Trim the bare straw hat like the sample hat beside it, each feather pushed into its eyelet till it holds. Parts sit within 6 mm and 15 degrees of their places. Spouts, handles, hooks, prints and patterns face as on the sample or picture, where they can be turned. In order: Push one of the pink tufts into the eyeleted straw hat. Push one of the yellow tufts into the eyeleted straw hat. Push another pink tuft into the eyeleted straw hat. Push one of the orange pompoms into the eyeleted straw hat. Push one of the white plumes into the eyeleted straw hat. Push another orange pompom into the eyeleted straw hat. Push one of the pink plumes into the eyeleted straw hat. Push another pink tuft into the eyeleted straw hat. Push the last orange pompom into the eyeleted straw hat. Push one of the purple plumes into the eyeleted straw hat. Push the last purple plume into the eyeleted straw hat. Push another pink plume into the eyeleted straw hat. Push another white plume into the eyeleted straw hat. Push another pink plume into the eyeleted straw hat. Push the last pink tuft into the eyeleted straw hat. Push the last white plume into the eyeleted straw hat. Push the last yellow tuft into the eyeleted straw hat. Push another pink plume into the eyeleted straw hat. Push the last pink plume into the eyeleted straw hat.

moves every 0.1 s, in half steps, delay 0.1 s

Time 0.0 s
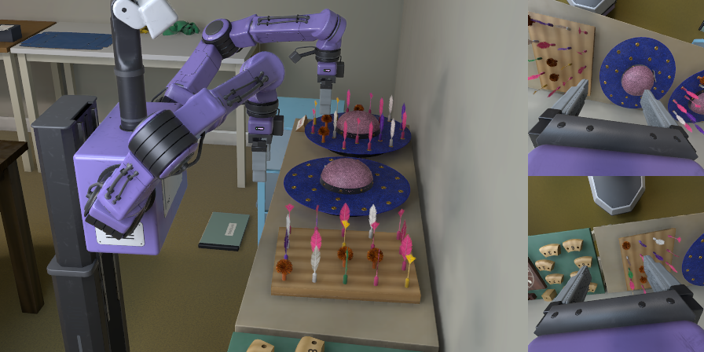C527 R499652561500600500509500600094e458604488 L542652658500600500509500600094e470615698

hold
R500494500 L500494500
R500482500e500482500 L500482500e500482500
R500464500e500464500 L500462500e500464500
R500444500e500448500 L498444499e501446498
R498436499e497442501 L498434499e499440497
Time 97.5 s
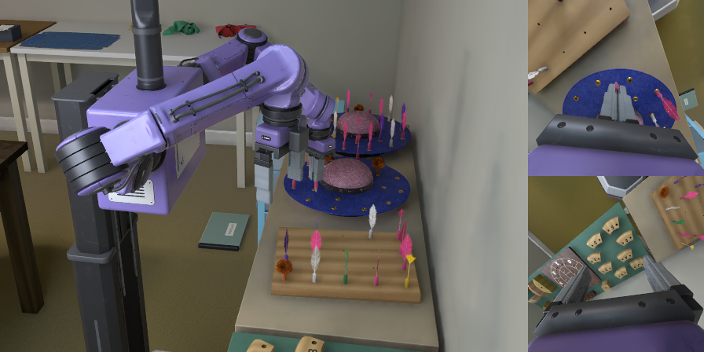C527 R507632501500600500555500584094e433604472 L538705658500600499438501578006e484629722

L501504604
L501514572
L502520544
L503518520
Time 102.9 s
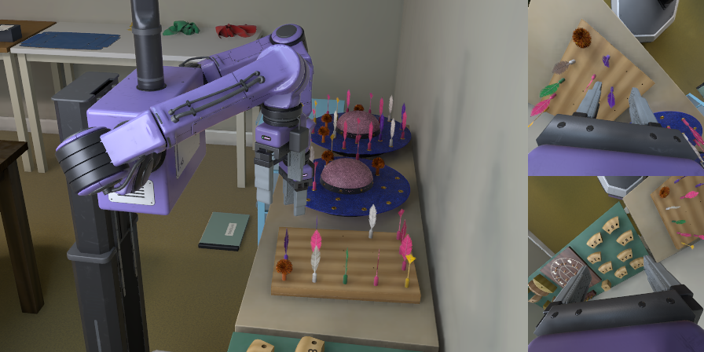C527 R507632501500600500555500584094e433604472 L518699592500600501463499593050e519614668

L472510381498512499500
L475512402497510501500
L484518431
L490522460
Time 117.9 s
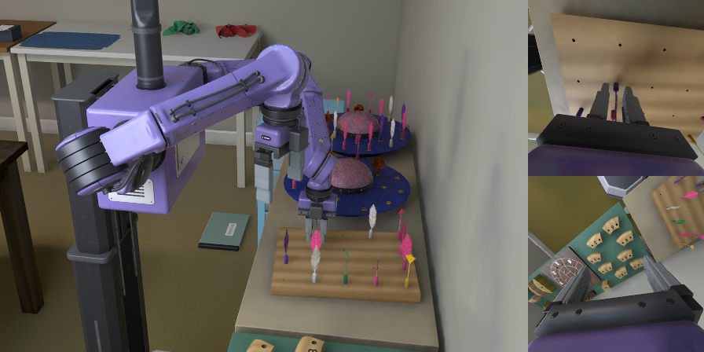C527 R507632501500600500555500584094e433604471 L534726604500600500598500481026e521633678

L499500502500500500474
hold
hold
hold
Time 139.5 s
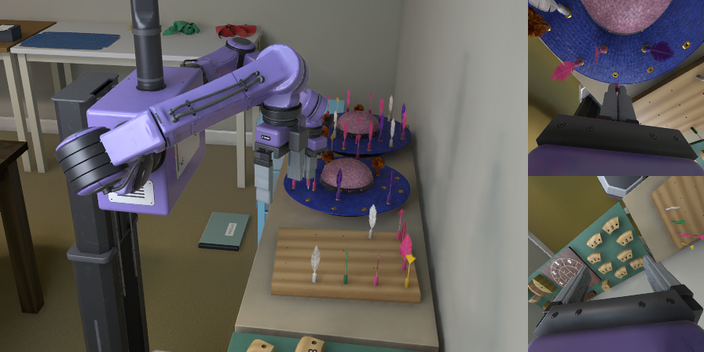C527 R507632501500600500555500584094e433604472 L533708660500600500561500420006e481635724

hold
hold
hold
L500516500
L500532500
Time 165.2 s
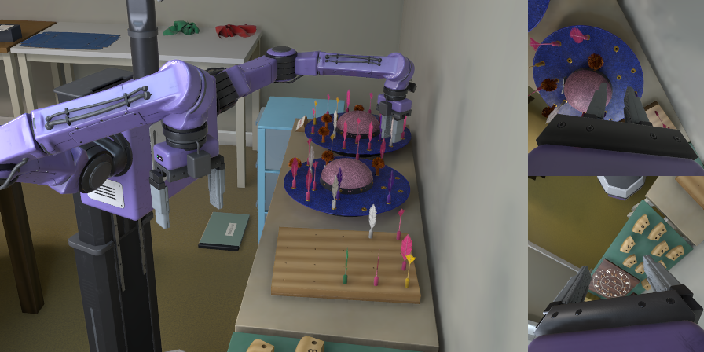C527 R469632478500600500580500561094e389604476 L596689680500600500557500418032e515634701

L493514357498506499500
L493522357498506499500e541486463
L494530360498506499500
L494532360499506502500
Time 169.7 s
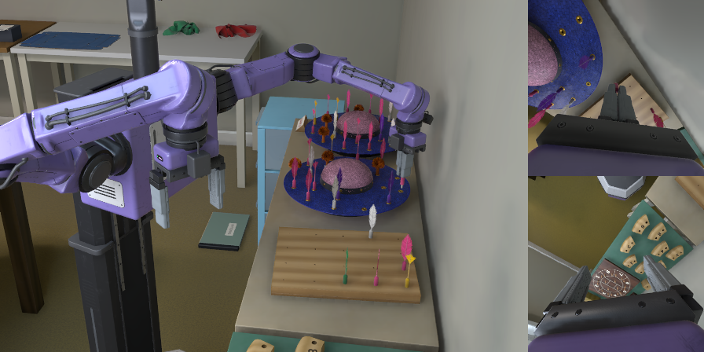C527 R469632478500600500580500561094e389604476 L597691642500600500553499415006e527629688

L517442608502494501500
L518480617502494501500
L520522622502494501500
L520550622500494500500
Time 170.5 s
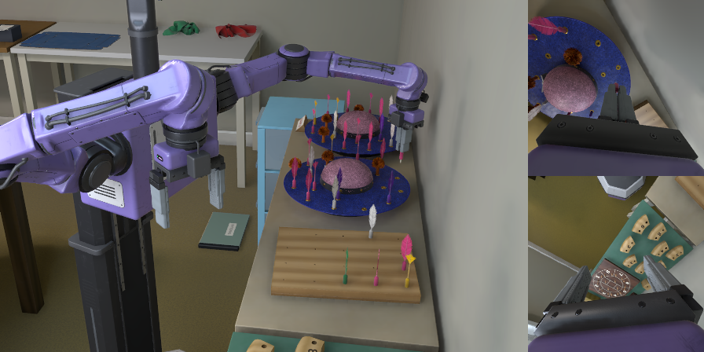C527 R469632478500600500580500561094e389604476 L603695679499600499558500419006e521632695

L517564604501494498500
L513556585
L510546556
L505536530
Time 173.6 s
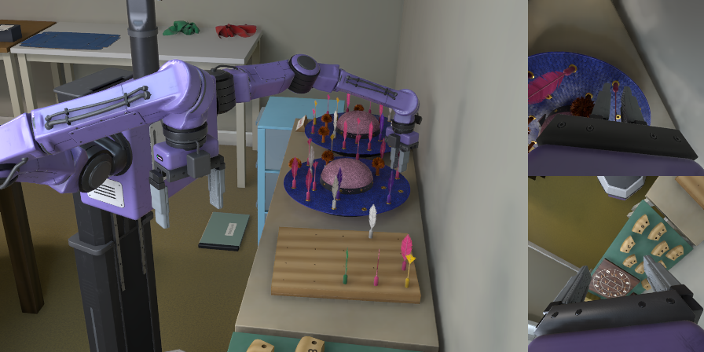C527 R469632478500600500580500561094e389604476 L606719696500600500560500420022e527638689

L500480500
L500458500e487490516
L498426499e483484526
L498402499
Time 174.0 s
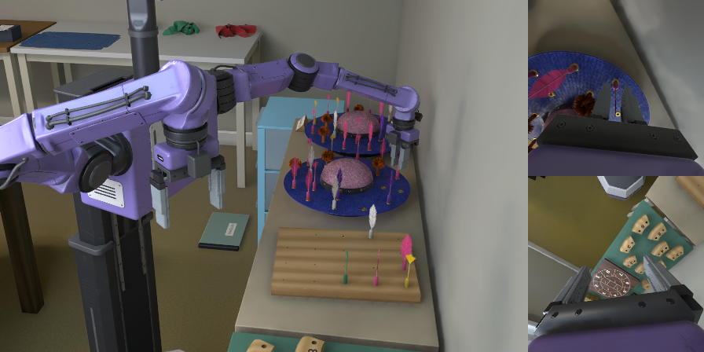C527 R469632478500600500580500561094e389604476 L606714696500600500560500420022e525637691

L496384494
L491382484502496501500
L483406457502484501500
L473440433502468501500
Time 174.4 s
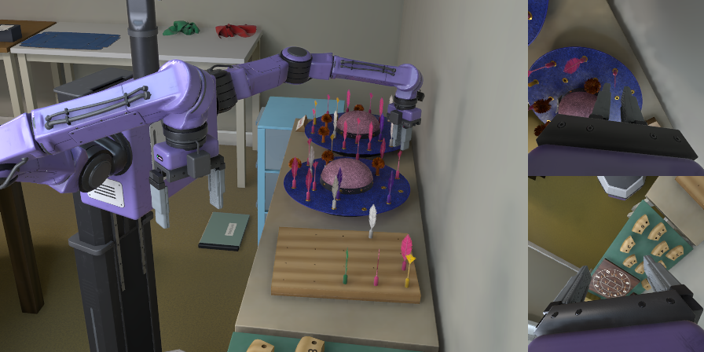C527 R469632478500600500580500561094e389604476 L605695694500600500562500422022e521633695

L463470414500458500500
L460484406499452502510
L459488404499450502500
L460488402499450502500
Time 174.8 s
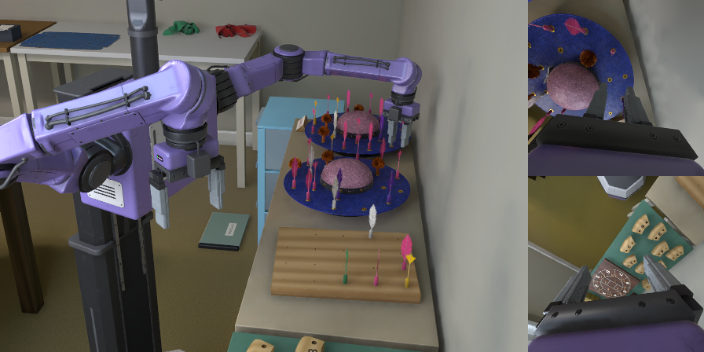C527 R469632479500600500580500561094e389604476 L599690677500600501582500442032e518633699

L460492402499450502500
L460496402497450501500
L459500404497452501500
L459506404499452502500
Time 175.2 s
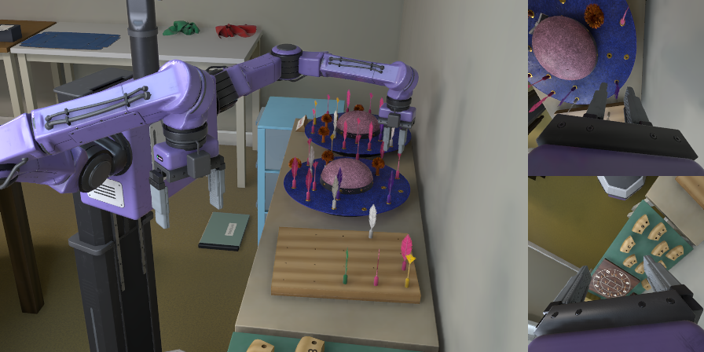C527 R469632478500600500580500561094e389604476 L593689664500600500593500464032e517633699

L459512404499452502500
L459520404500450500500
L461524405498450499500
L460526406500450500500e521496480
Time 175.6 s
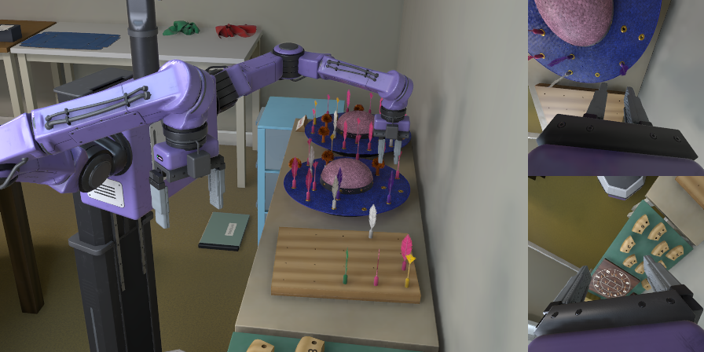C527 R469632478500600500580500561094e389604476 L586692648500600501600500491032e519631698

L461526405497452501500
L459526404499452502500
L461526405498452499500
L460526406500452500500
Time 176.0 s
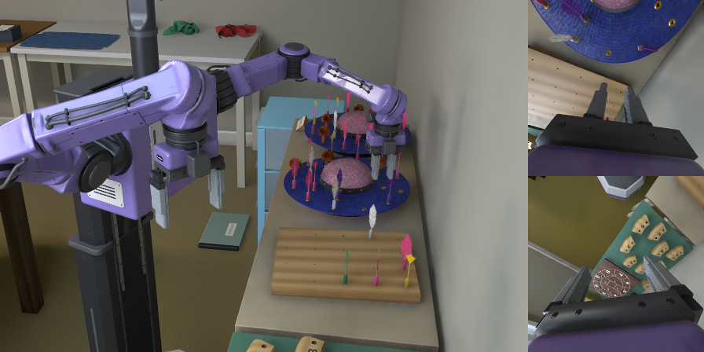C527 R469632478500600500580500561094e389604476 L580696632500600501598500518032e523630693

L464526417500456500500
L470524430499464502500
L481526451497474501500
L486528471498484499500
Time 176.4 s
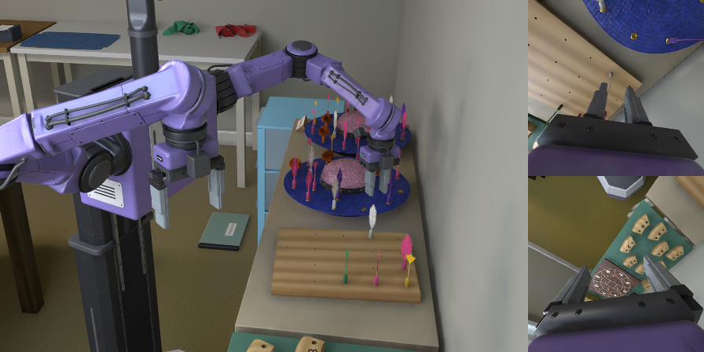C527 R469632478500600500580500561094e389604476 L574701620500600501592500540032e527627687

L493520486
hold
hold
hold
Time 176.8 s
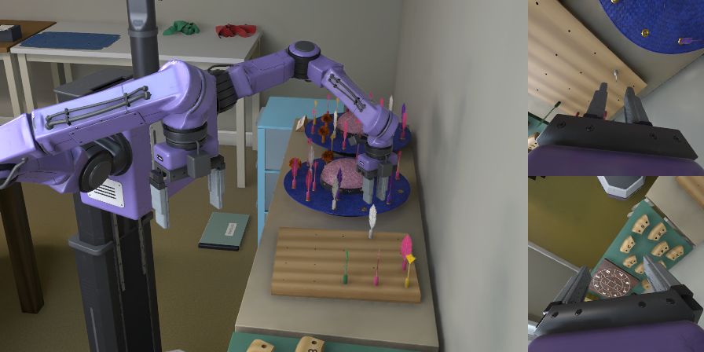C527 R469632478500600500580500561094e389604476 L573703618500600500590500543032e528627686

L502528501
L502558501e507518494
L502590501e516530483
L500604500
L500596500
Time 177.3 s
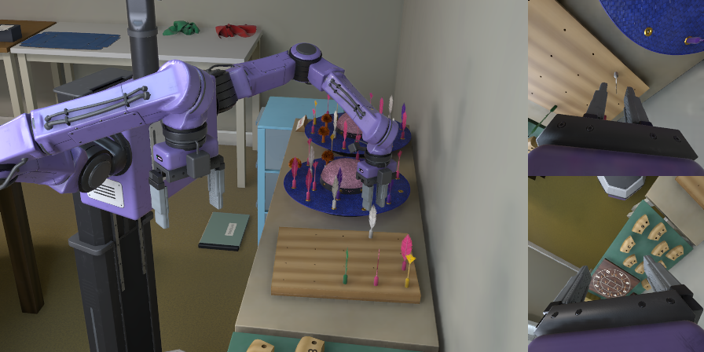C527 R469632478500600500580500561094e389604476 L574713618500600500590500543032e530631684

L498578499500500500494
L500550500
L500528500
hold
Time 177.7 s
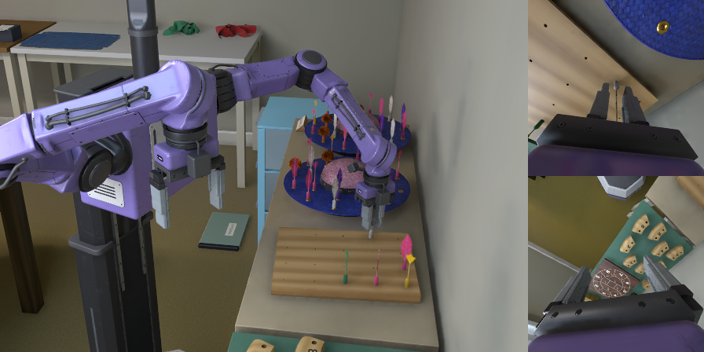C527 R469632478500600500580500561094e389604476 L573725618500600501590500543026e532633681

L499504502
hold
L499500502500500500474
hold
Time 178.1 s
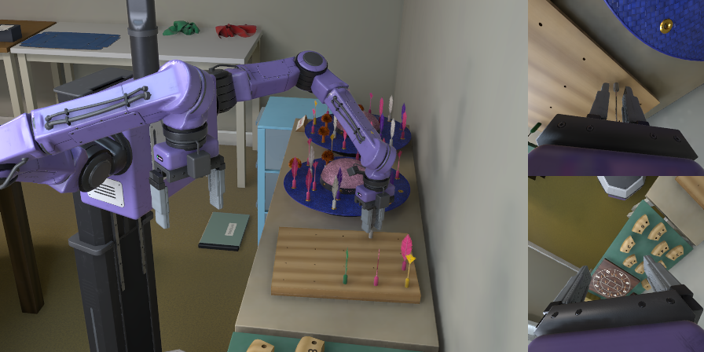C527 R469632478500600500580500561094e389604476 L573726618500600500590500543026e532634681

hold
hold
hold
hold
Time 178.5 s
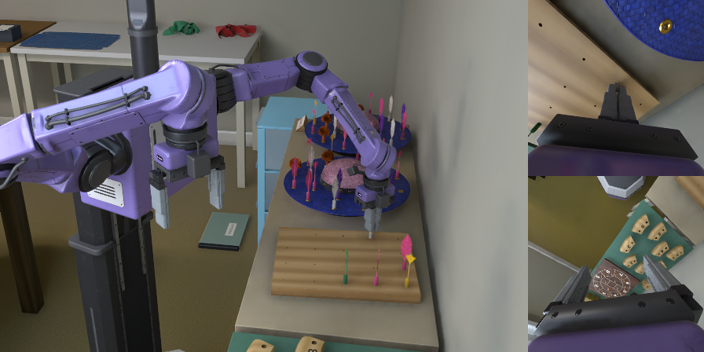C527 R469632478500600500580500561094e389604476 L574726618500600500590500543006e532634681

L498484499
L500466500
L504440506500502500500
L509422516500506500500
L518416535500520500500
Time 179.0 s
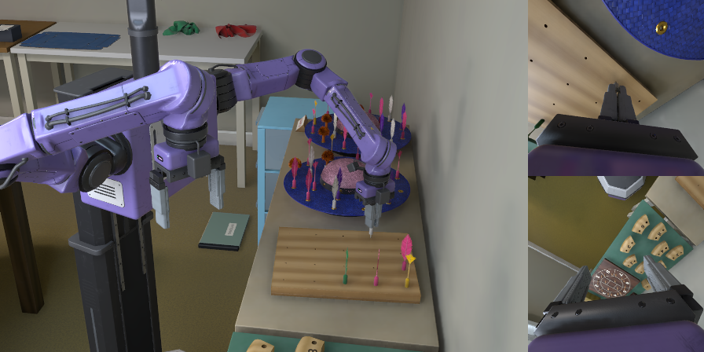C527 R469632478500600500580500561094e389604476 L574720619500600500591500542006e530631683

L527420552500534500500
L534428565500544500500
L537432569500548500500
L539432569500548500500
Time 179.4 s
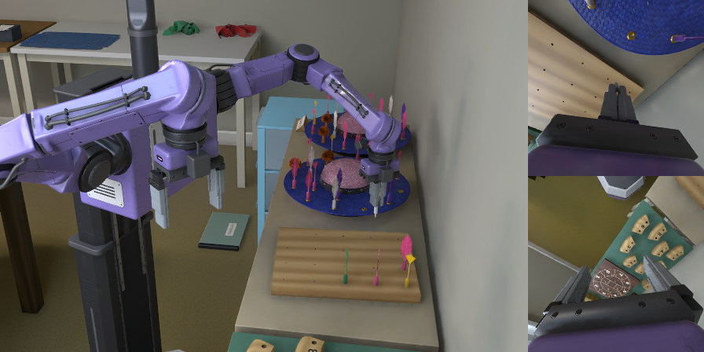C527 R469632478500600500580500561094e389604476 L578707627500600500597500525006e525630690

L539430569502550501500
L539430569502550501500e480504522
L537432569502550501500
L537434569500548500500
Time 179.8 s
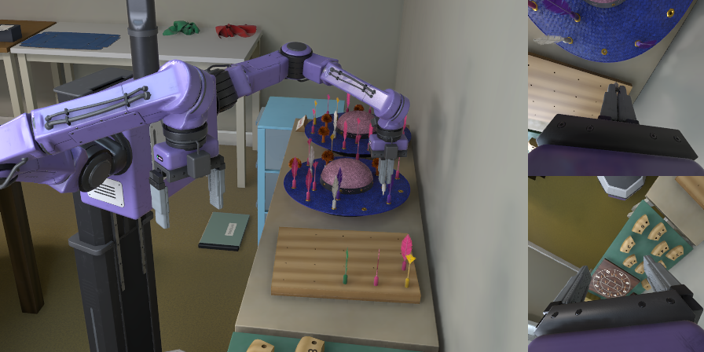C527 R469632478500600500580500561094e389604476 L585695638500600500600500497006e522630694

L536438571500548500500
L538454571500548500500
L536470571502550501500
L538488571502550501500
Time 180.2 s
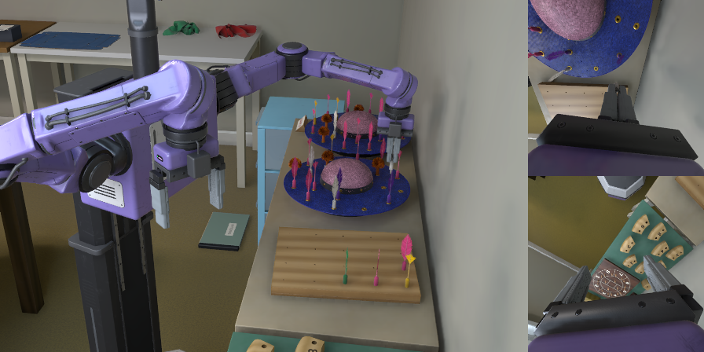C527 R469632478500600500580500561094e389604476 L591686650500600500595500470006e520630696

L539500569501550498500
L539522569501550498500
L537546569501550498500
L537572569500550500500
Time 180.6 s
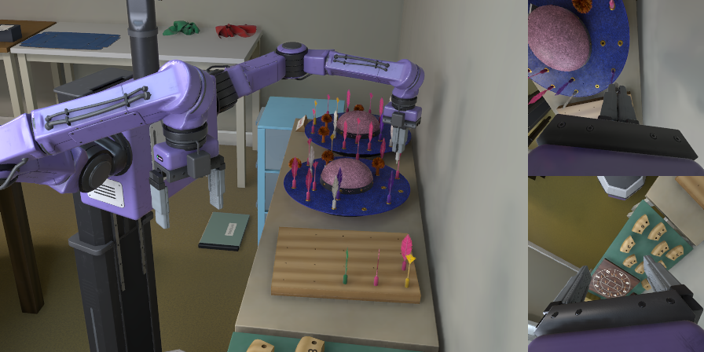C527 R469632478500600500580500561094e389604476 L597687661500600500583500444006e521631695

L537586569500548500500
L533590558501542498500
L524584546501532498500
L514568529501520498500
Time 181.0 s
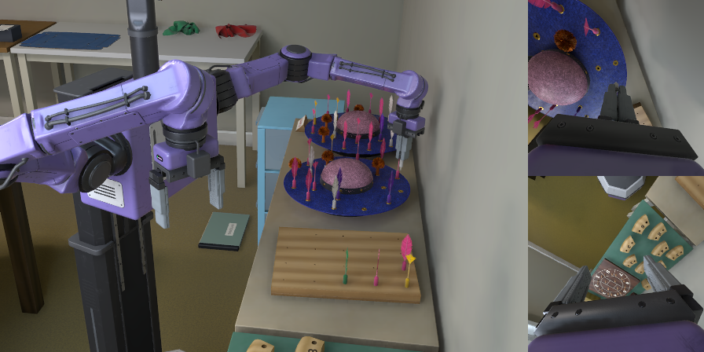C527 R469632478500600500580500561094e389604476 L603700672499600500566500425006e523633693

L507548514501510498500
L502528505
hold
L500504500
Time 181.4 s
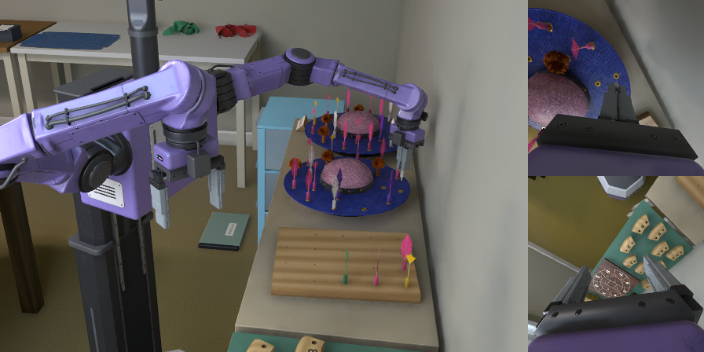C527 R469632478500600500580500561094e389604476 L605708674500600500561500421006e525634691

hold
hold
L501516498
L503532499
L503544499
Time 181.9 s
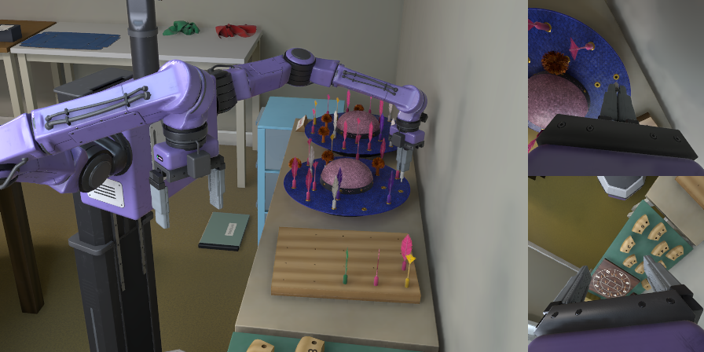C527 R469632478500600500580500561094e389604476 L605709674500600500561500421006e525635691

L501546498
L500542500e506516496
L499538502
L500532500
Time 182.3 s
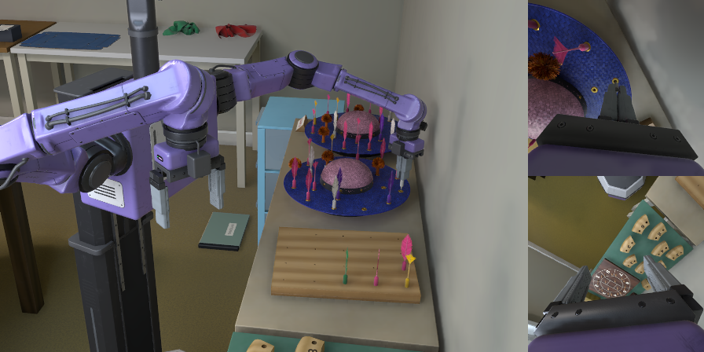C527 R469632478500600500580500561094e389604476 L605717674500600500561500421006e526637689

L500528500
L500520500
hold
L502508501
